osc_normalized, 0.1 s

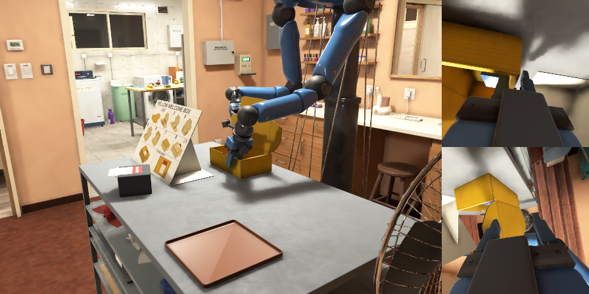R 364 -141 989, 23 82 -53, -96 27 0, 70. L 578 70 892, 0 -45 -89, 100 0 0, 27. Base. Camera 1301 1164 1316, -50 -82 -26, -85 53 -3

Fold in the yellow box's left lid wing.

[0.000, 0.000, 0.000, 0.000, 0.000, 0.000, -0.49, 0.000, 0.000, 0.000, 0.000, 0.000, 0.000, 1.00, 0.000, 0.000, 0.000]
